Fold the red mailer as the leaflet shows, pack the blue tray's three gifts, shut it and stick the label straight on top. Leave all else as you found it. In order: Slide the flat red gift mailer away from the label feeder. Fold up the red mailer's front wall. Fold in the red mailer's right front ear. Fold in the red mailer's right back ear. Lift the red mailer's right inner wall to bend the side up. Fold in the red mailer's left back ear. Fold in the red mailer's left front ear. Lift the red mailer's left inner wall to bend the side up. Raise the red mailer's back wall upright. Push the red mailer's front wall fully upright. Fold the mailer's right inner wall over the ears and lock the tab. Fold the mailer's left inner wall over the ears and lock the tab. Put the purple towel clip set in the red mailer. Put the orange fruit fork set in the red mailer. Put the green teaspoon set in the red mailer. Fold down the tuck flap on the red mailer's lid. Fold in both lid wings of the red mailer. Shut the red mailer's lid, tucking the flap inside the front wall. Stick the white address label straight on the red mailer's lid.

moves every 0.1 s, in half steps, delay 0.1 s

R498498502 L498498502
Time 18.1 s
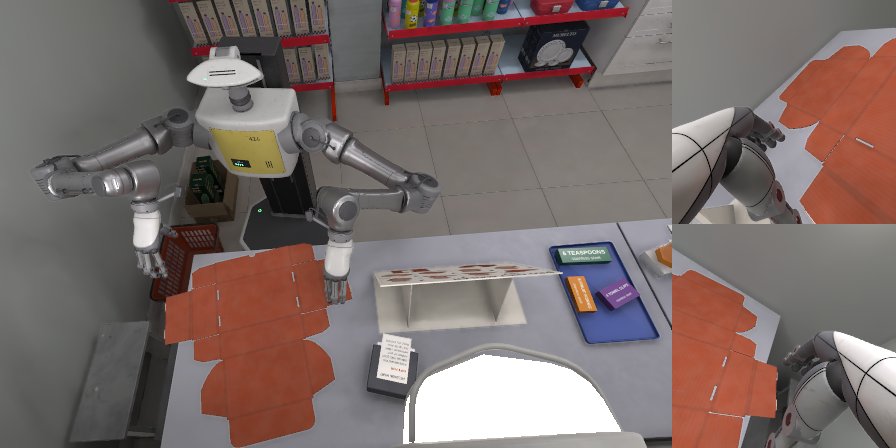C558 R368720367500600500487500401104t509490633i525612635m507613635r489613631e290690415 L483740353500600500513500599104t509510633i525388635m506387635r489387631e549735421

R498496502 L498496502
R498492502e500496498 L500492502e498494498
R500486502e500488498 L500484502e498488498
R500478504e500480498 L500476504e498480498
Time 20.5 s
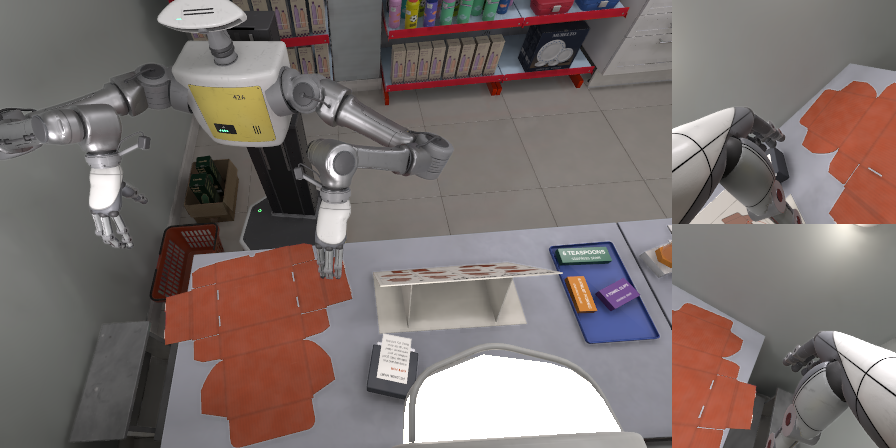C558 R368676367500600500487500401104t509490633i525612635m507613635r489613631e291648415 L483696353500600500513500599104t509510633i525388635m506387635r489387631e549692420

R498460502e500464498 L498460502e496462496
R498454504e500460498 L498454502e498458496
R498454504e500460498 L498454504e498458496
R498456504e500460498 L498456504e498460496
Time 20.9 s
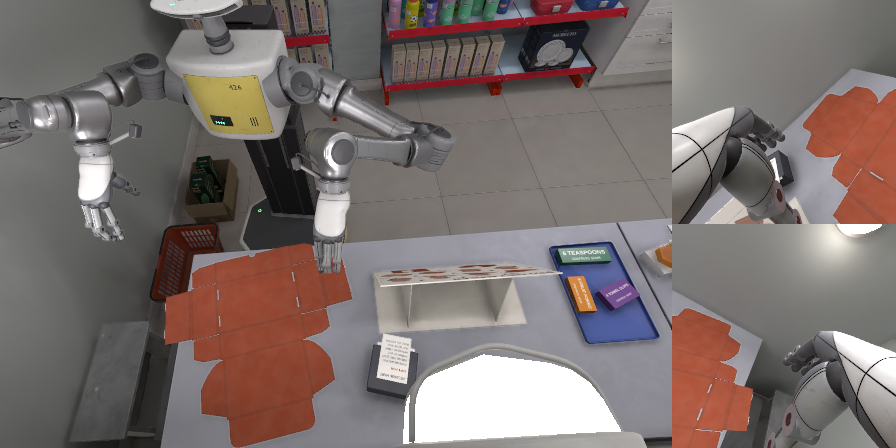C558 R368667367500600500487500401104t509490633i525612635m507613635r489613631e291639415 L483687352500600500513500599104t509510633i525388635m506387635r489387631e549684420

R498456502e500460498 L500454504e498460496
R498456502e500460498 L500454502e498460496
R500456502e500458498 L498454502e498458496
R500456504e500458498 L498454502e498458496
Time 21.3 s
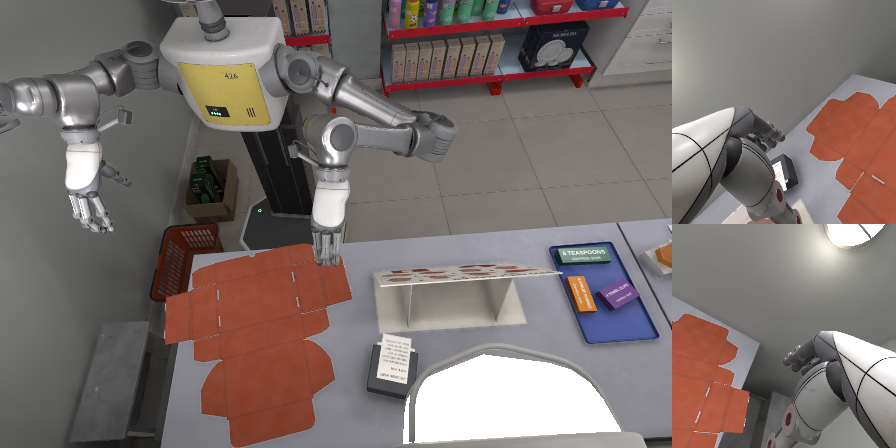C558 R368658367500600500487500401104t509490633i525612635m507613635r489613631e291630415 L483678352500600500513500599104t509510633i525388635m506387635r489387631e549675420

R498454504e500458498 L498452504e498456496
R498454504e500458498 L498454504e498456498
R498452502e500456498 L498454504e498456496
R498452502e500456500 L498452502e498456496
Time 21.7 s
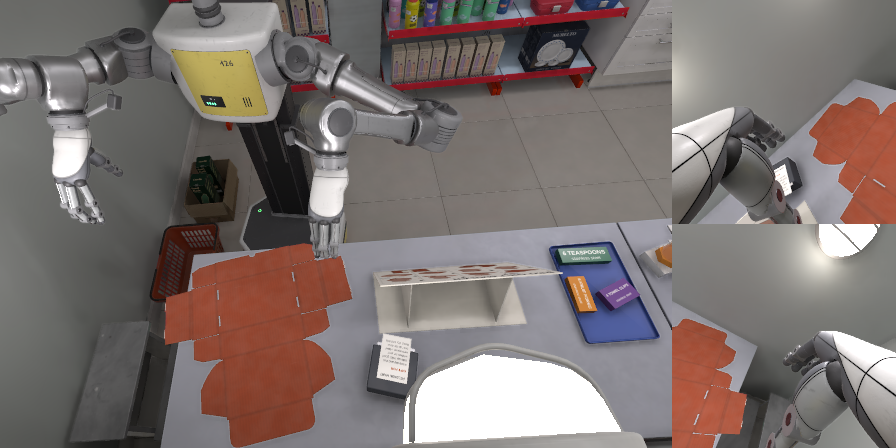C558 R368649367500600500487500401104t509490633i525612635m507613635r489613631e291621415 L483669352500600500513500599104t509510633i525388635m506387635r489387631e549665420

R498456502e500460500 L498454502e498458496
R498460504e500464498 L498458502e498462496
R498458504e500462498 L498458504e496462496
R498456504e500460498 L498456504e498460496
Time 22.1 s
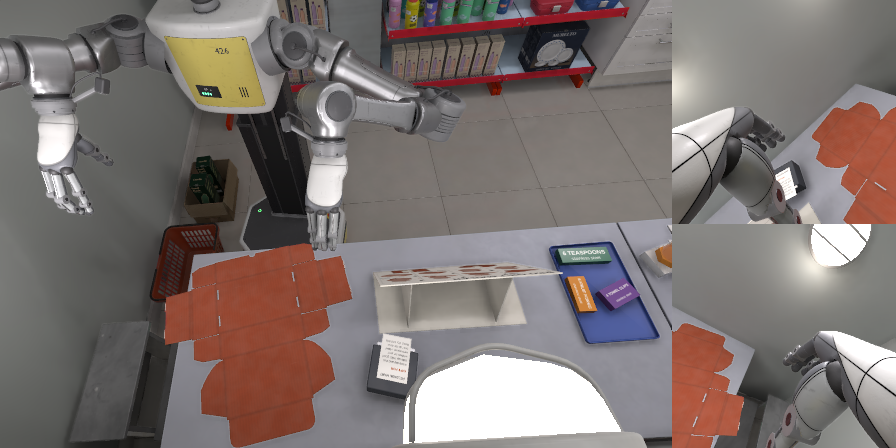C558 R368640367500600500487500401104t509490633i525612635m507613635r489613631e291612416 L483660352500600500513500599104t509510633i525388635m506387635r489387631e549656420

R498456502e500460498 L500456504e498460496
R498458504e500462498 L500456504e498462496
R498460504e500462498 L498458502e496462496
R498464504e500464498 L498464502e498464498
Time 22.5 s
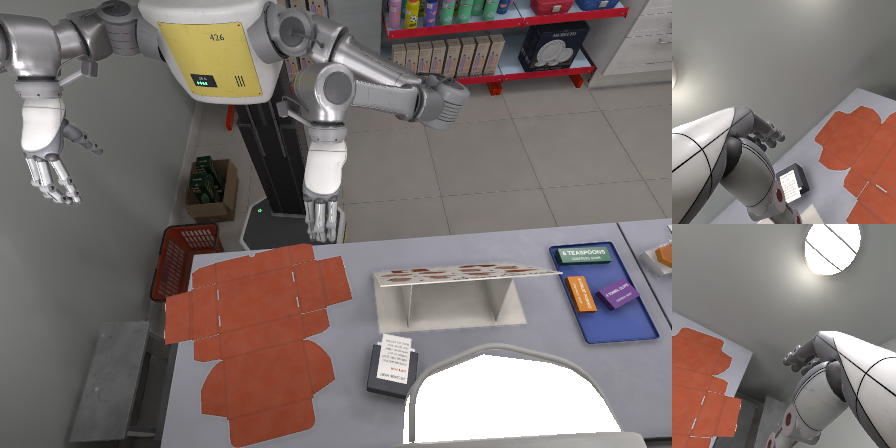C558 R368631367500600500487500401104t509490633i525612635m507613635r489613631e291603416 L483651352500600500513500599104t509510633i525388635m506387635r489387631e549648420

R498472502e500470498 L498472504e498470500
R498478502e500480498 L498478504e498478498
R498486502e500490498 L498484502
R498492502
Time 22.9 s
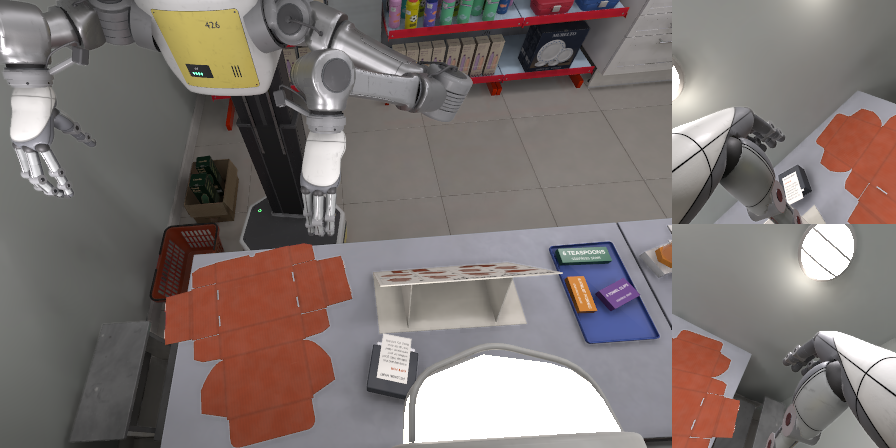C558 R368626367500600500487500401104t509490633i525612635m507613635r489613631e290596415 L483646352500600500513500599104t509510633i525388635m506387635r489387631e550641421

hold
R498496504
hold
hold
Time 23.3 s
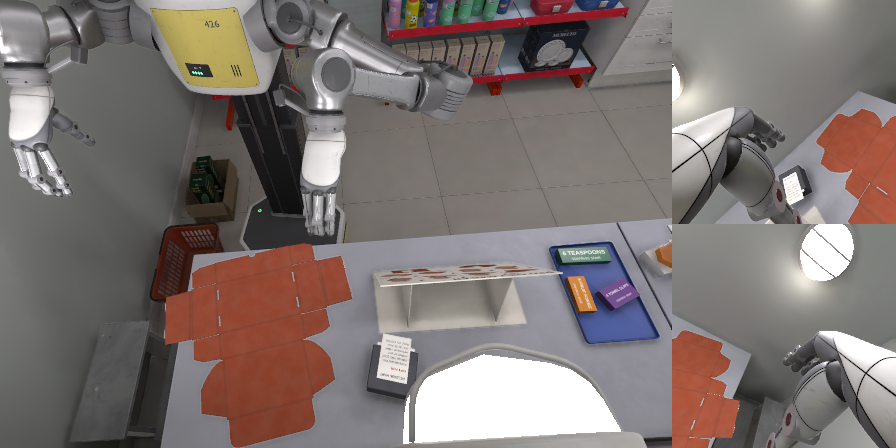C558 R368625366500600500487500401104t509490633i525612635m507613635r489613631e290596415 L483646352500600500513500599104t509510633i525388635m506387635r489387631e550640421

E500501
L498496504 E497515
E492540
E487562
E485567
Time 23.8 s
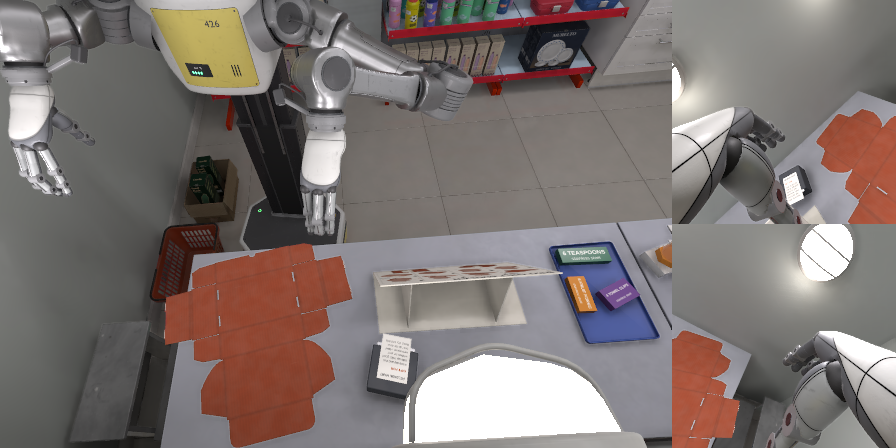C558 R368625367500600500487500401104t509490633i525612635m507613635r489613631e290595415 L483645352500600500513500599104t509510633i525388635m506387635r489387631e550640421

E489550
hold
hold
hold
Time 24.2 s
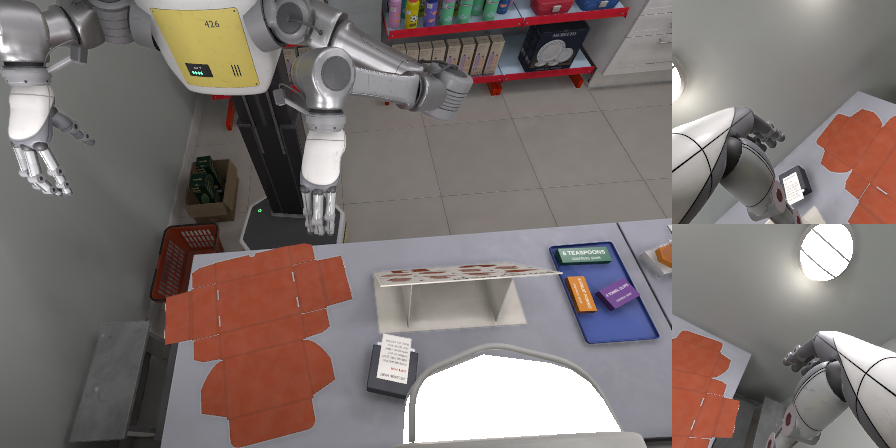C558 R368625367500600500487500401104t509490633i525612635m507613635r489613631e290595415 L483645352500600500513500599104t509510633i525388635m506387635r489387631e550640421

hold
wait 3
Rt501511503i500507497m500503500
Rt506539505i502519491m500515498r499507498
Rt513575495i503533480m499529492r497519493
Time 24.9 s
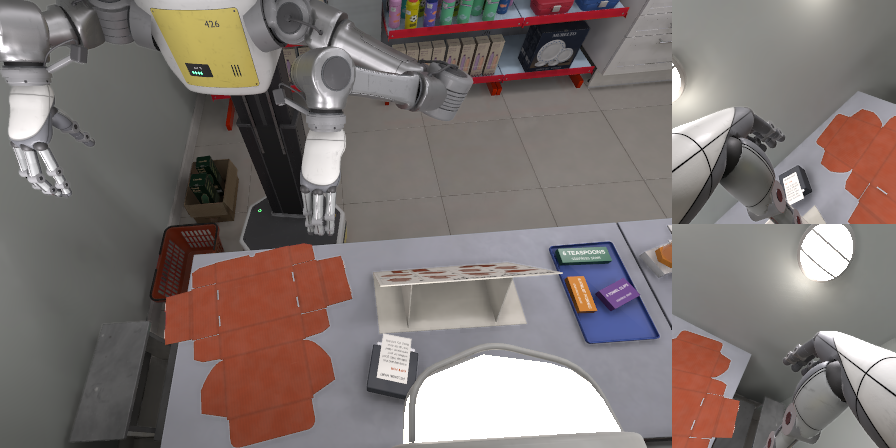C558 R368625367500600500487500401103t509495635i525616634m507614635r489613631e290595415 L483645352500600500513500599104t509510633i525388635m506387635r489387631e550640421

Rt519597470i503531478m498540483r494535481
Rt516578463i502524479m498536479r494532479
Rm499519487r496517488
Rm500510490r498509491
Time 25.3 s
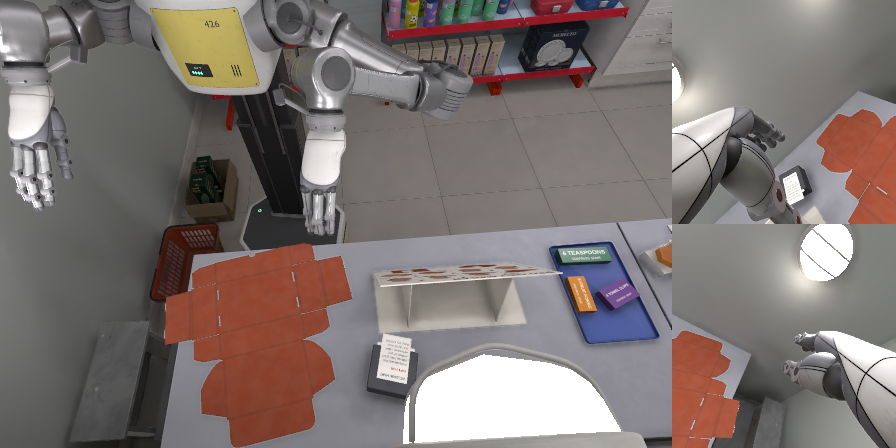C558 R368625367500600500487500401044t528596610i528651610m505660617r482649612e290595415 L483645352500600500513500599104t509510633i525388635m506387635r489387631e550640421

Ri500501499r499505495
Ri500501499r499505495
R502502504502500498500
R511508509505500492500
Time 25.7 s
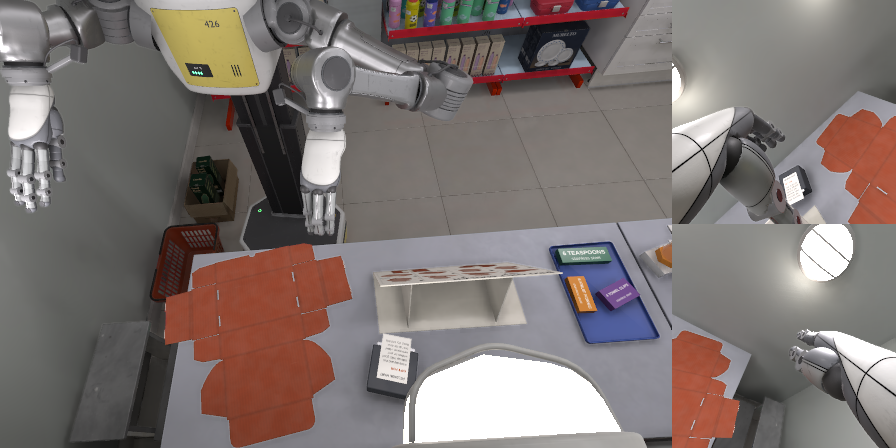C558 R368625367500600500487500401040t530604601i529655605m505665610r481656605e290595415 L483645352500600500513500599104t509510633i525388635m506387635r489387631e550640421

R523518514511500481500e498518496
R540526523516500473500e496526494
R552532530525502462500e499538490
R567532539535504451500e499550488
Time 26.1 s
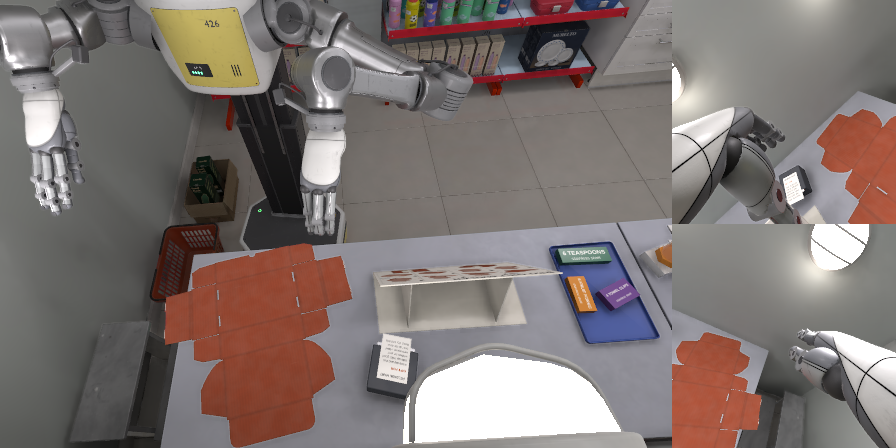C558 R376630370515598510488511401040t530604601i529655605m505665610r481656605e290598415 L483645352500600500513500599104t509510633i525388635m506387635r489387631e550640421

R577528547542508441500e497560490
R584516554551514432500e499574490
R588498554565522425500e497582492
R583474546578528418500e498590496
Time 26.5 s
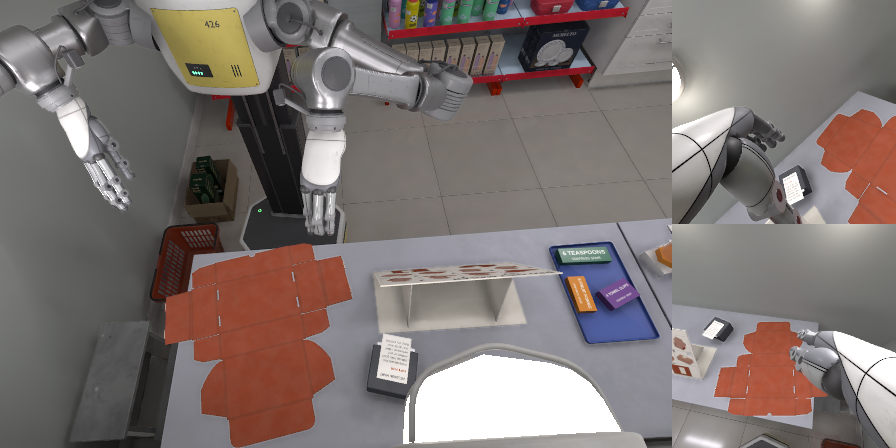C558 R394634381555575536494547412040t530604601i529655605m505665610r481656605e290610412 L483645352500600500513500599104t509510633i525388635m506387635r489387631e550640421

R574452533590536415500e498600502
R557434506604542414500e499608508
R534424472618548411500e499614516
R503428432632550412500e502622524
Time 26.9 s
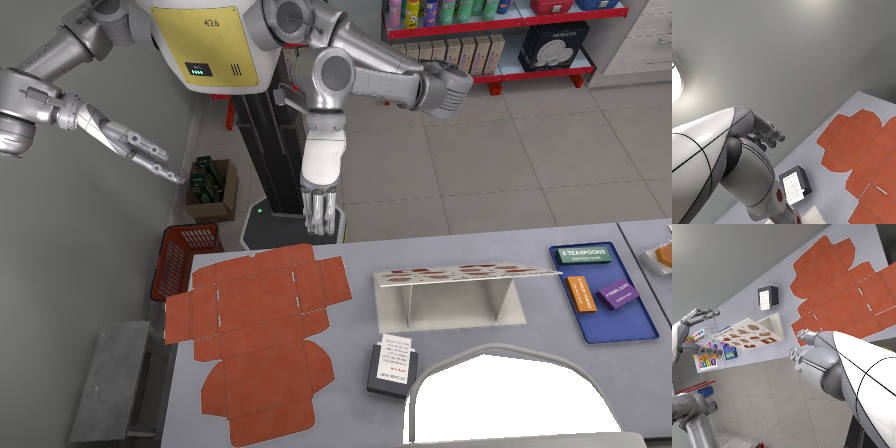C558 R411620385591500542519590460040t530604601i529655605m505665610r481656605e290628412 L483645352500600500513500599104t509510633i525388635m506387635r489387631e550640421

R468444392644550416500e506624532
R434482356655548417500e509626541
R406534330663546416500e510626551
R385598324667542418500e514626561
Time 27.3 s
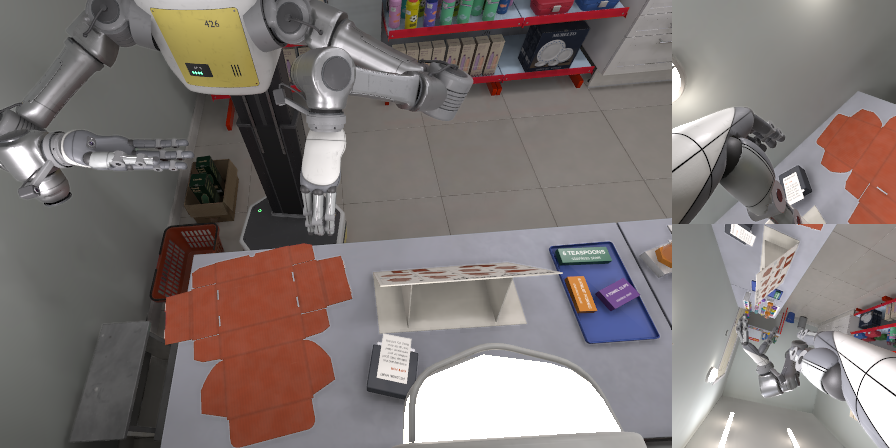C558 R403609357572438470569563536040t530604601i529655605m505665610r481656605e290652418 L483645352500600500513500599104t509510633i525388635m506387635r489387631e550640421

R372664335670538416500e519624569
R372724367670536414500e521616577
R383776410670532414500
R405802463663530416500
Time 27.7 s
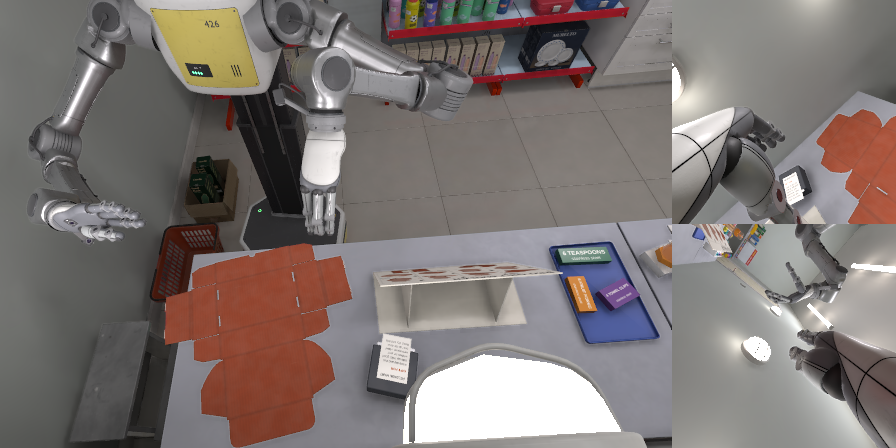C558 R376649322530494405587460530040t530604601i529655604m505665610r481656605e292675432 L483645352500600500513500599104t509510633i525388635m506387635r489387631e550640421

R430812503655534427500
R459788517635534454500e535554536
R479738512608526490500e537522487
R487690511589516512500e533500460
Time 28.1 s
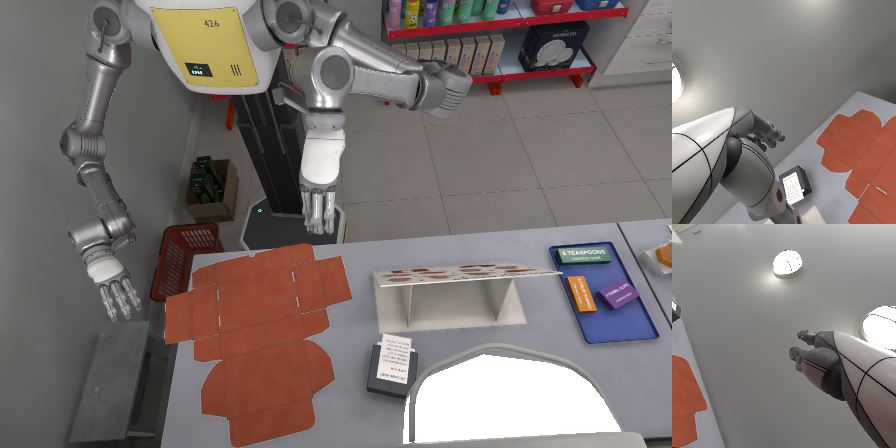C558 R363713322525572436559436451040t530604601i529655604m505665610r481656605e297691445 L482645353500600500513500599104t509510633i525388635m506387635r489387631e550640421

R485654521578510521500e531488450
R484626533568508519500e527486454
R485598543559506518500e523486458
R485574545551504514500e521486462
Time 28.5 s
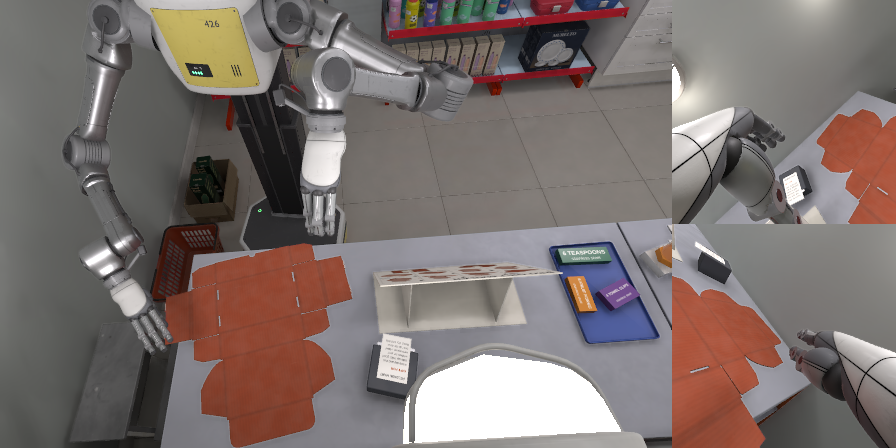C558 R360746328512598482559478423040t530604601i529655604m505665610r481656605e303690437 L483645352500600500513500599104t509510633i525388635m506387635r489387631e550640421

R487556541541502513500e520486467
R486542535533500512500e516488473
R490528529525500508500
R493514519516500505500
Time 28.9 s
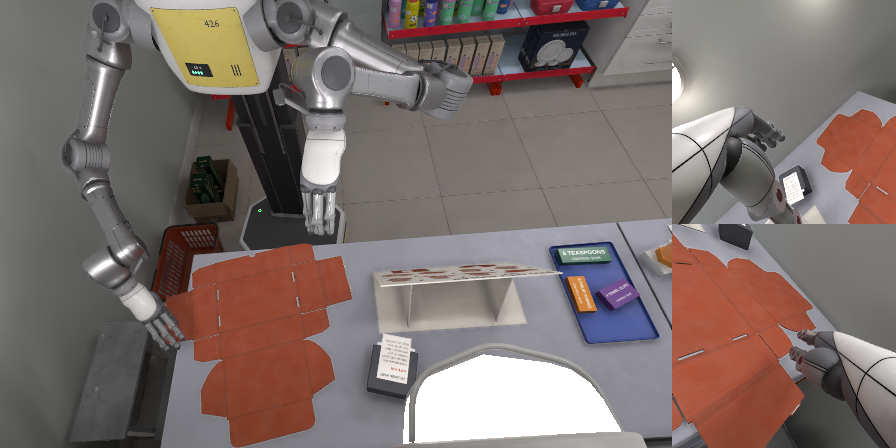C558 R357758337503599510559507420040t530604601i529655604m505665610r481656605e307688432 L483645352500600500513500599104t509510633i525388635m506387635r489387631e550640421

R497504510508500501500
hold
L498498504
hold
hold
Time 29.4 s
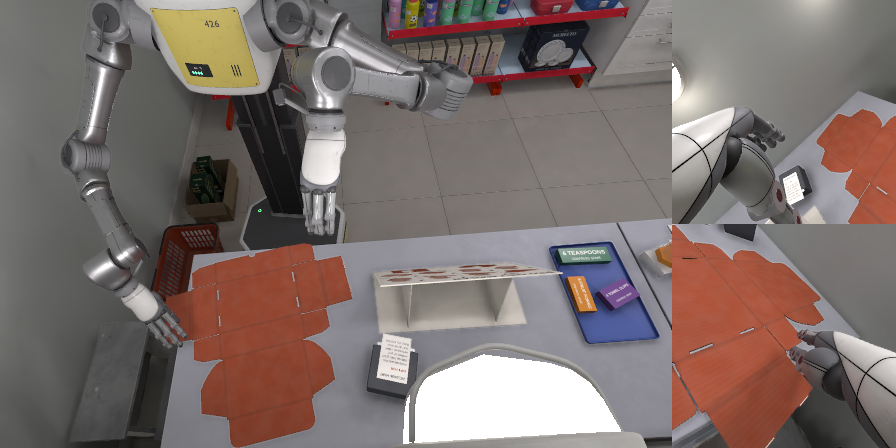C558 R356759339502599516559512420040t530604601i529655604m505665610r481656605e307687430 L483645352500600500513500599104t509510633i525388635m506387635r489387631e550640421

hold
hold
R498496504
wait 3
L496540494494502500500
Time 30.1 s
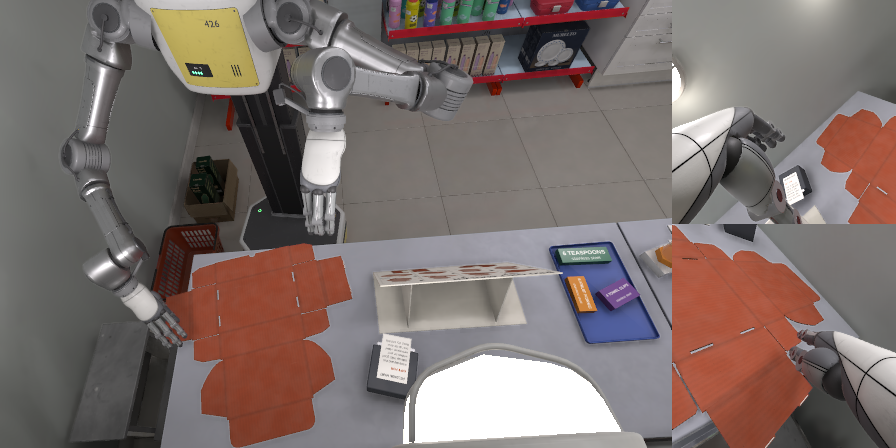C558 R356759339502599516559512420040t530604601i529655604m505665610r481656605e307687430 L483645352500600500513500599104t509510633i525388635m506387635r489387631e550640421

L491582485490504503500
L491602481488504503500
L490598479486504503500
L489600481486504501500
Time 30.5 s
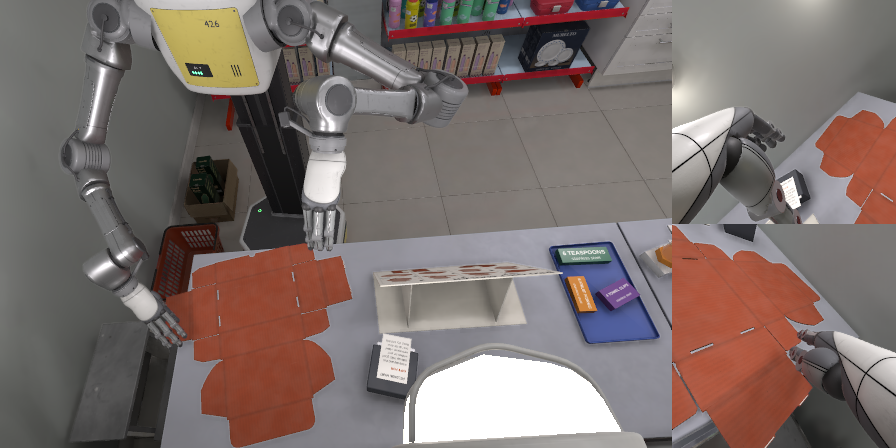C558 R356759339502599516559512420040t530604601i529655604m505665610r481656605e307687430 L481659349498600495515505599104t509510633i525388635m506387635r489387631e549650425

L487600481486504503500
L487598481486506503500
L489598481488506503500
L490600479488504501500
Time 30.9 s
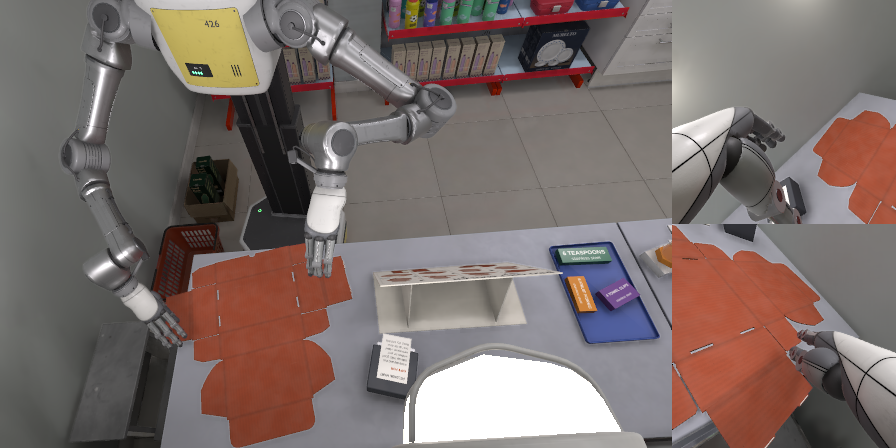C558 R356759339502599516559512420040t530604601i529655604m505665610r481656605e307687430 L479680344496599486518515597104t509510633i525388635m506387635r489387631e547666433

L490600479486504503500
L489600481486504503500
L489600481486504503500
L488598479486504503500
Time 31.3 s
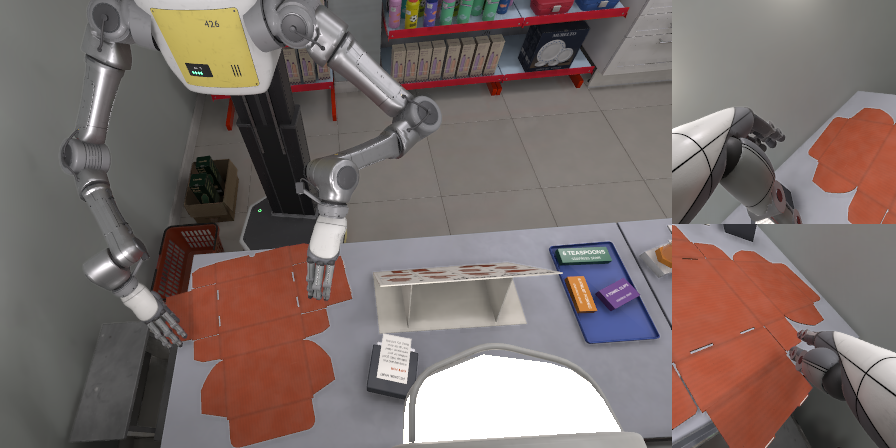C558 R356759339502599516559512420040t530604601i529655604m505665610r481656605e307687430 L477701339494597478521523595104t509510633i525388635m506387635r489387631e541680440

L488600479486504503500
L490598479486504503500
L490600479486504503500
L488600479486504503500
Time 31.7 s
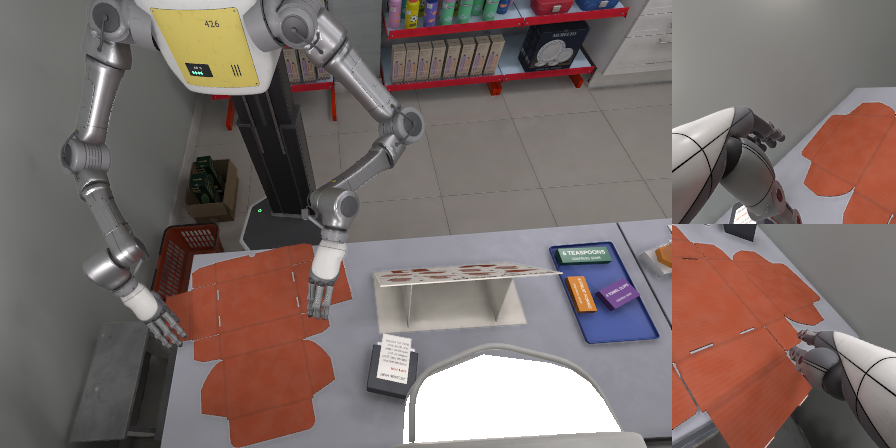C558 R356759339502599516559512420040t530604601i529655604m505665610r481656605e307687430 L475722333491595470524532592104t509510633i525388635m506387635r489387631e532693447

L489600481486504501500
L490598479486504501500
L491592481488504503500
L493558488492502503500
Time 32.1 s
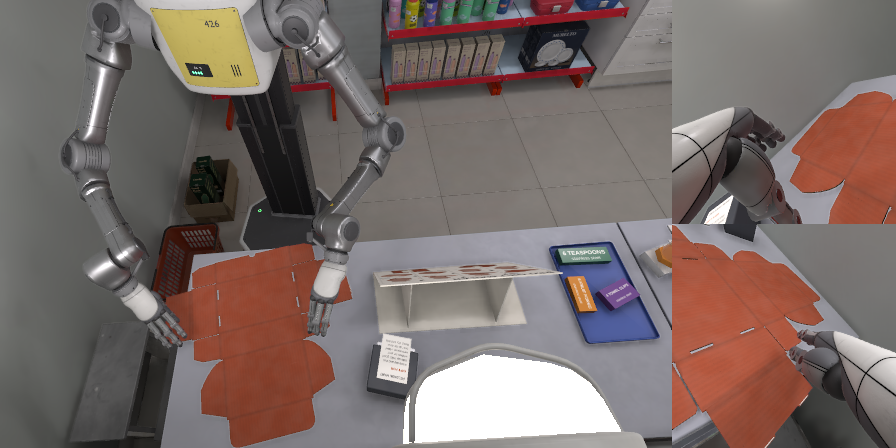C558 R356759339502599515559512420040t530604601i529655604m505665610r481656605e307687430 L473743328489592461526540588104t509510633i525388635m506387635r489387631e520703450

L498520496
hold
R500498504
hold
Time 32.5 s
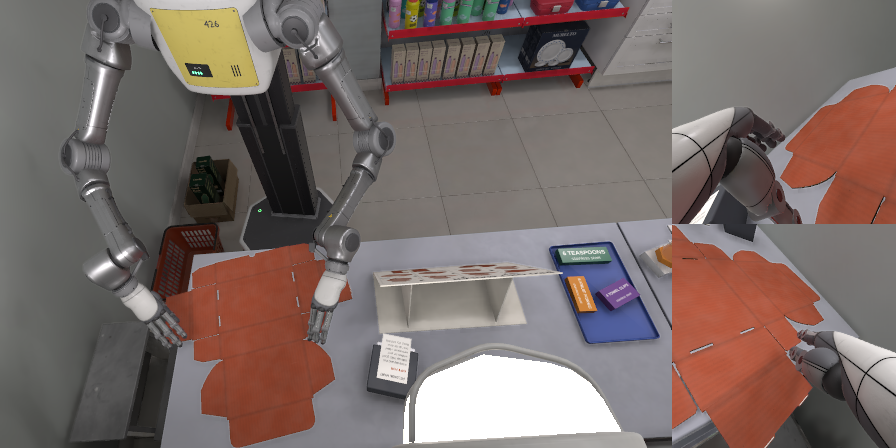C558 R356759339502599516559512420040t530604601i529655604m505665610r481656605e307687430 L472751327487590458527544586104t509510633i525388635m506387635r489387631e515706451

hold
L500496502
L500494502
hold
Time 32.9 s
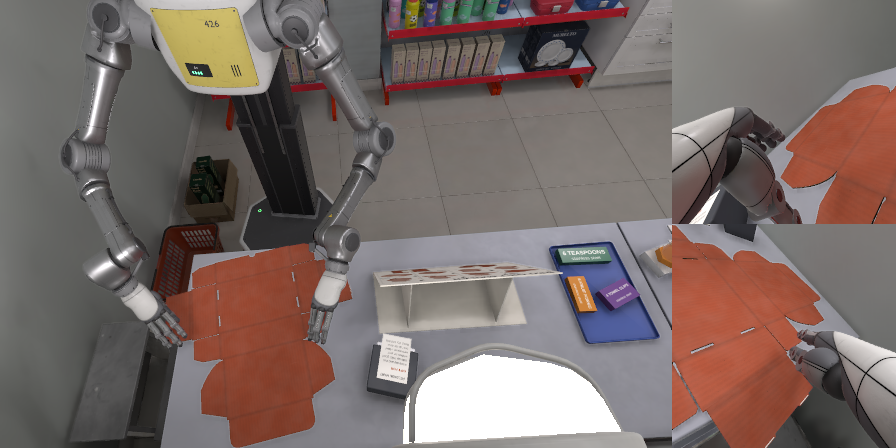C558 R356759340502599516559512420040t530604601i529655604m505665610r481656605e307687430 L472750327487590458527544586104t509510633i525388635m506387635r489387631e515706451

hold
hold
R500526502 L500526502
R500552502 L502554502
R502558502 L500558502
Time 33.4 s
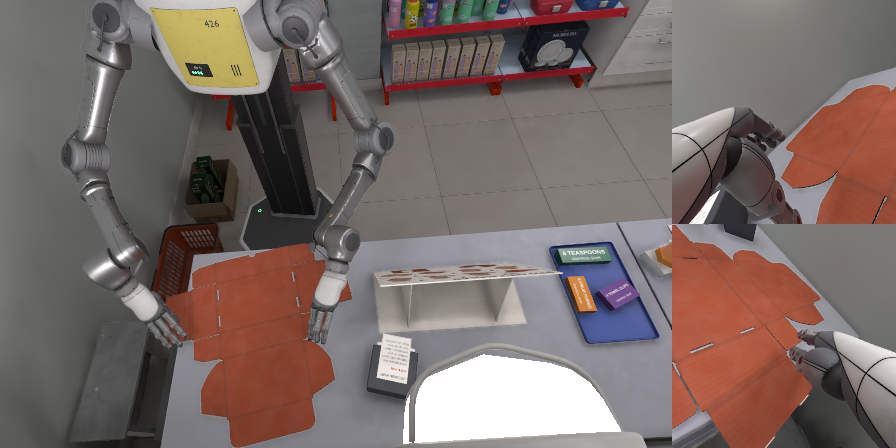C558 R356761339502599516559512420040t530604601i529655604m505665610r481656605e308687430 L472752327487590458527544586104t509510633i525388635m506387635r489387631e514707451

R500542502 L496544502
R503522516498498502500 L487524513502500500500
R502504532500496502500 L480508523504500498500
R487496549502492502500 L474502534506500498500
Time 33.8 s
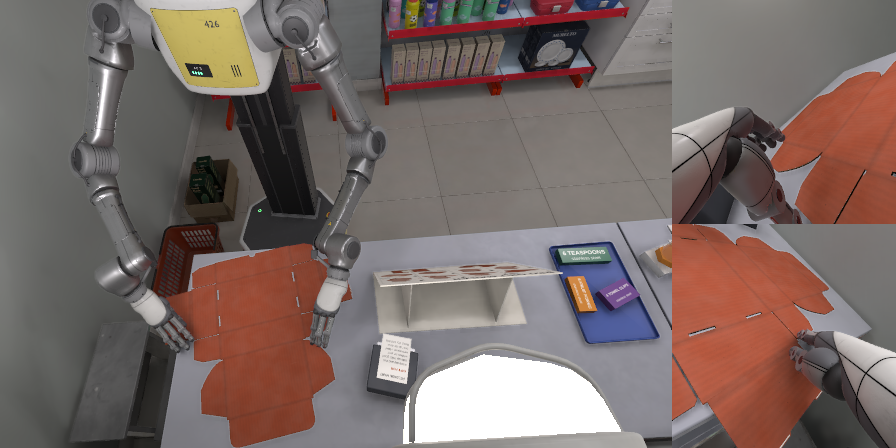C558 R357771340501599516559512421040t530604601i529655604m505666610r481656605e312690430 L471762327487590459527543586104t509510633i525388635m506387635r489387631e509709451

R468496562502488502500 L472502536508500497500
R461496567502486502500 L472502536508500497500
R461496567504488502500 L472502536508500497500
R461494567504488504500 L475502538508500497500
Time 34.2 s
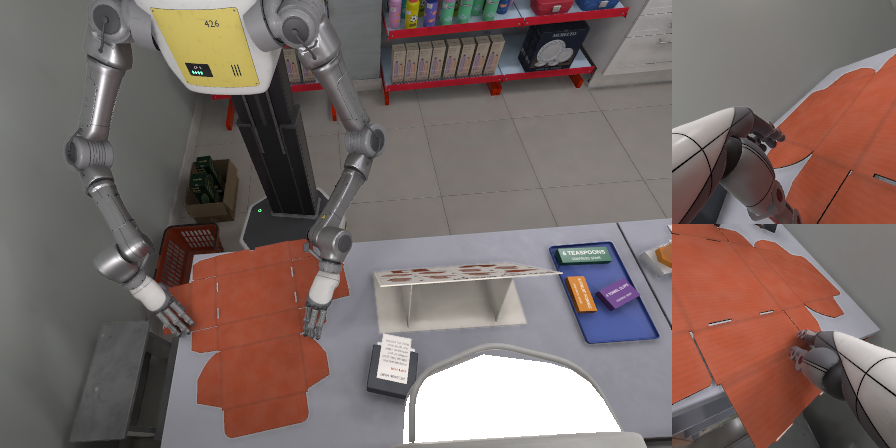C558 R352770352498599516565513425040t530604601i529655604m505666609r481656605e303691439 L466763334489593464528538588104t509510633i525388635m506387635r489387631e508711455

R461494567504488504500 L475502538508500497500
R455494567504488502500 L468502536506500500500
R449494566504488502500 L458502535508500499500e485508511
R444494564504488502500 L452502535508500497500e482508507
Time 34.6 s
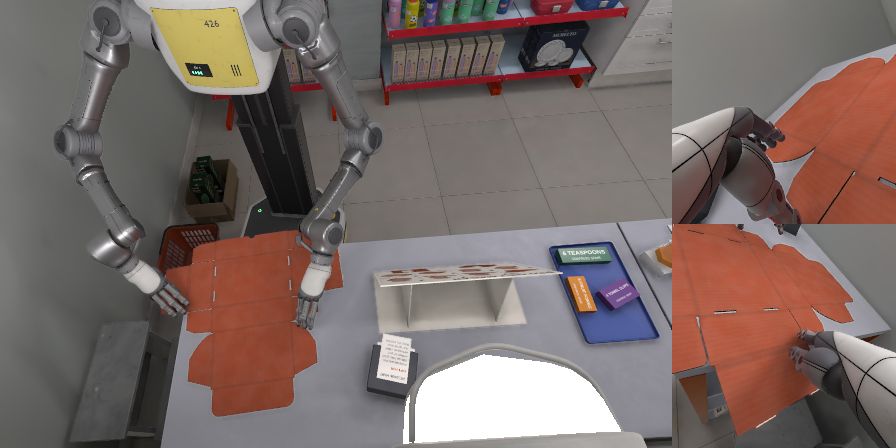C558 R343769366495598518571516432040t530604601i529655604m505666609r481656605e292689448 L461763342490594469528533590104t509510633i525388635m506387635r489387631e507712460

R445496566504488504500 L452502535508500497500
R445496566504490504500 L454504535508500497500
R448490562504490502500 L456496533508500497500
R466462536 L473466520504504498500
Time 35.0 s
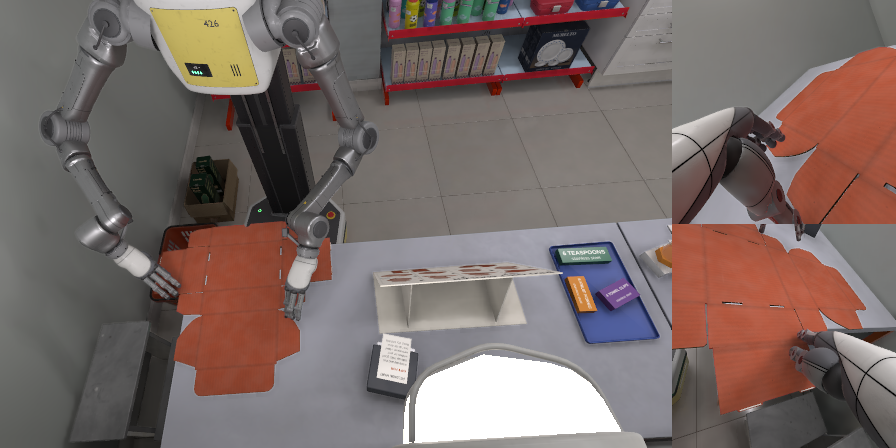C558 R331768379491598519576519438040t530604601i529655604m505666609r481656605e282683458 L451764349492596474529527592104t509510633i525388635m506387635r489387631e502714462

R489436513 L490436505502512498500
R507444516500500500500 L496450498502522498500
R518470533498498496500 L492482501504530496500
R530494556493498492500 L486500505506536496500
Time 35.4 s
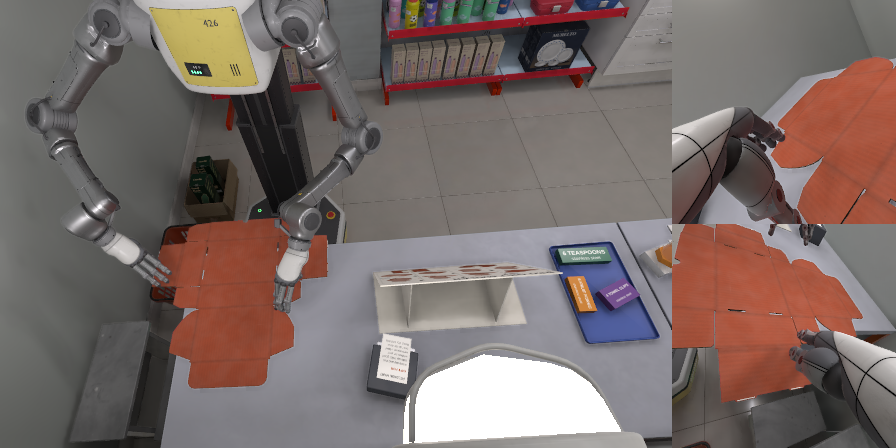C558 R327759385490598519578519440040t530604601i529655604m505666610r481656605e275677463 L446756351493597477537524590104t509510633i525388635m506387635r489387631e508711459

R535504572491498491500 L484500507506538496500
R538510582489498491500 L484500507504536496500
R538510584489498491500 L484502507504536496500
R540510581489498491500 L486504505506536496500
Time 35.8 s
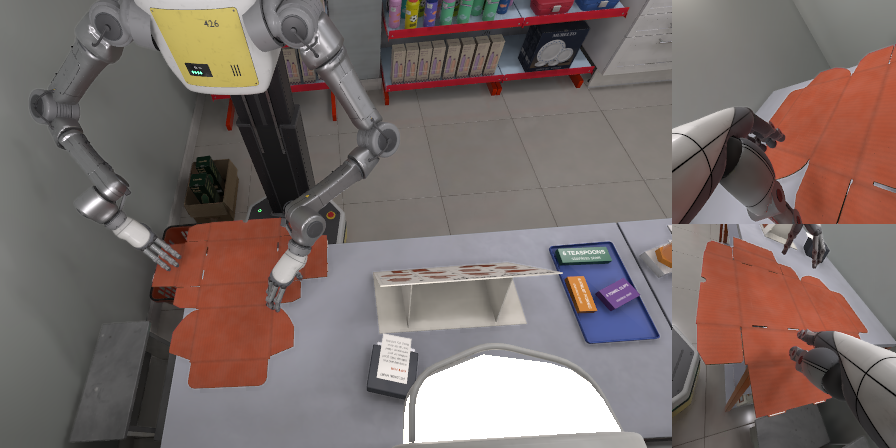C558 R334759398496599513580511441040t530604601i529655604m505666610r481656605e273678476 L443756353492598482559519578104t509510633i525388635m506387635r489387631e519703448

R540510579491496491500 L486502505506536494500
R540510579491496491500 L486502505506538494500
R540510581489496491500 L484502505506538496500
R540508581489498491500 L486502505506536496500
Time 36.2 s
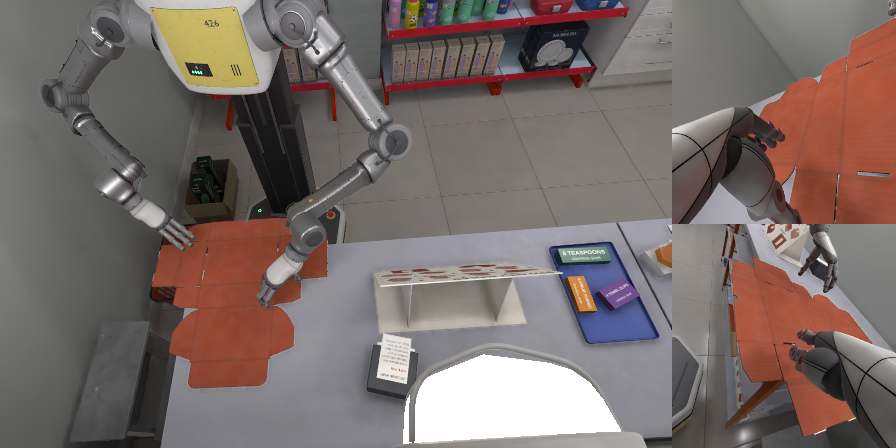C558 R342761414502600506582502442040t530604601i529655604m505666610r481656605e274680492 L439758354492599488579513560104t509510633i525388635m506387635r489387631e525692434

R538508582489498491500 L484500505506536496500
R538510580489498491500 L484500505506536496500
R538510580491496491500 L484502505506536494500
R538510580491496493500 L484502505506536494500
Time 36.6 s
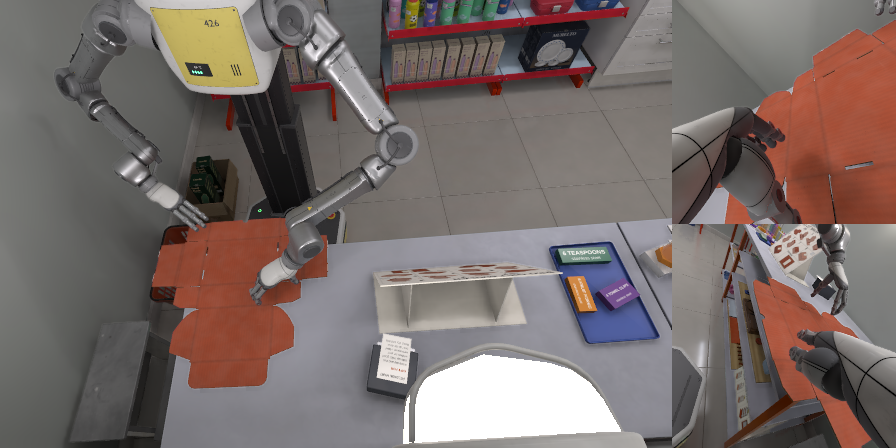C558 R351763431509600498582492444040t530604601i529655604m505666610r481656605e277682509 L436758356494600493592508538104t509510633i525388635m506387635r489387631e527680418

R538510582489496493500 L484502503506536494500
R540510581489498491500 L484500505506536496500e465446430
R535510576491498491500 L484500505506534496500e462458443
R523506548494498494500 L490498503504522496500e474478468
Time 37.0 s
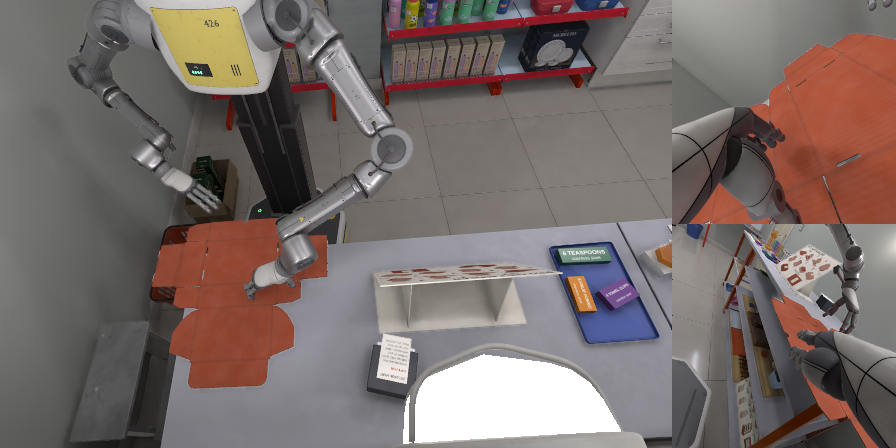C558 R359765447515598491583483447040t530604601i529655604m505666610r481656605e282681525 L433760357497600498599503513104t509510633i525388635m506387635r489387631e522668404

R509502517 Le487494487
hold
hold
hold
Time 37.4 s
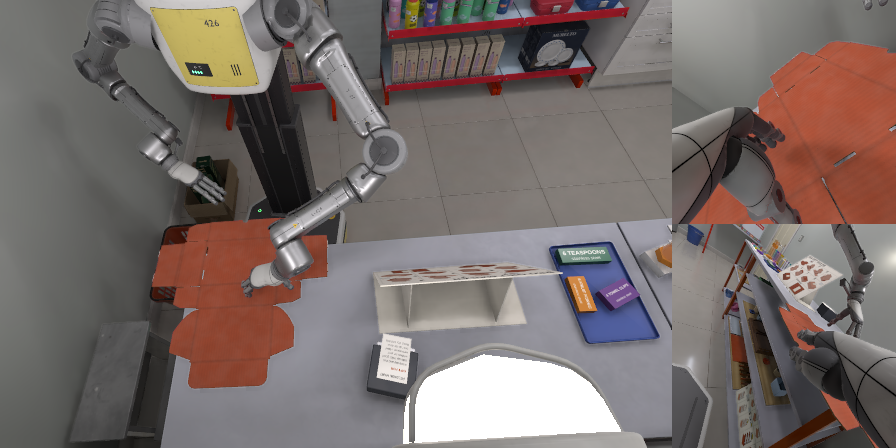C558 R362766453517598488583479448040t530604601i529655604m505666610r481656605e284680530 L432760357499600500600501503104t509510633i525388635m506387635r489387631e518666400

hold
L500498504
R502500502
hold
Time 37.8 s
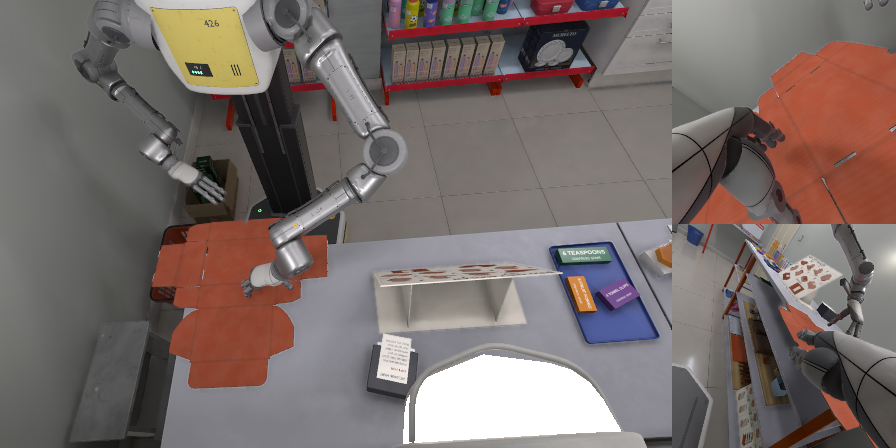C558 R362766453517598488583479448040t530604601i529655604m505666610r481656605e284680530 L432760357499600500600501503104t509510633i525388635m506387635r489387631e518666400

hold
hold
R514540499498504494500 L508512497500498500500
R530582498493506488500 L514526493
R538604497491508489500 L512530495500498500500
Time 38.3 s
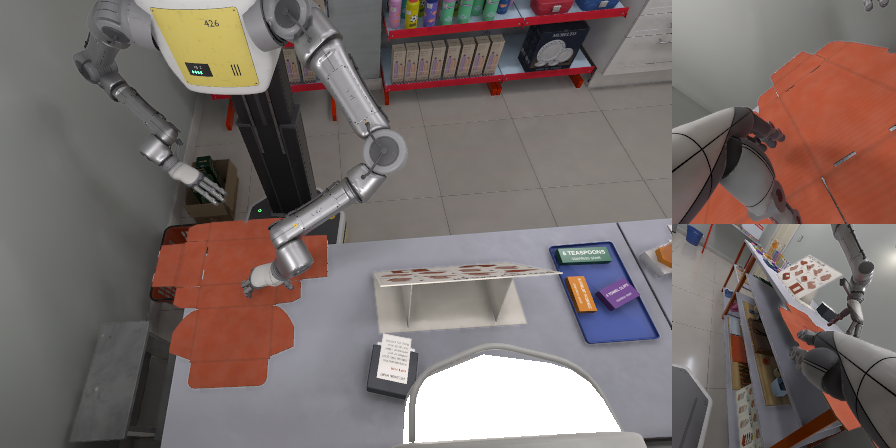C558 R363769453519597488582478447040t530604601i529656604m505666610r481656605e285682529 L432761357499600500600501504104t509510633i525388635m506387635r489387631e518666400

R536600495491508489500 L506522498
R533578488493506490500 L502518502
R530552474494504494500 L500518502
R536528443 L500518502
